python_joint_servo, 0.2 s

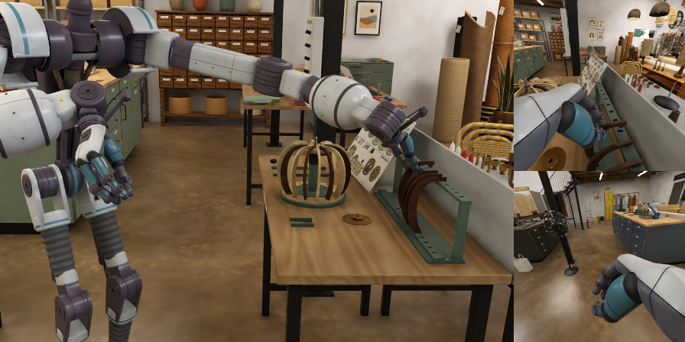R joints 61 55 -58 137 18 -104 136, 607 -225 1063, 53 25 -81, 44 -90 0, 15, tips 21 40 154, 33 75 155, 9 75 155. L joints 92 34 -85 44 35 -103 157, 870 614 1019, 32 48 -81, 75 -65 -9, 1, tips 21 -45 154, 31 -66 154, 6 -67 154. Torso joints 531. Base. Camera 1552 -808 1437, -65 70 -29, 73 69 2
right.servo_j([1.064, 0.968, -1.019, 2.389, 0.308, -1.820, 2.375])
right.gripper.move(0.015)
right.move_thumb(0.021, 0.040, 0.154)
right.move_index(0.033, 0.075, 0.155)
right.move_middle(0.009, 0.075, 0.155)
left.servo_j([1.607, 0.602, -1.483, 0.763, 0.616, -1.792, 2.748])
left.gripper.move(0.001)
left.move_thumb(0.021, -0.045, 0.154)
left.move_index(0.031, -0.066, 0.154)
left.move_middle(0.006, -0.067, 0.154)
torso.move(0.531)
base.move(0.000, 0.000, 0.000)

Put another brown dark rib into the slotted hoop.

right.gripper.move(0.014)
right.move_thumb(0.021, 0.040, 0.153)
left.gripper.move(0.000)
left.move_thumb(0.021, -0.060, 0.149)
left.move_index(0.030, -0.063, 0.153)
left.move_middle(0.006, -0.063, 0.152)
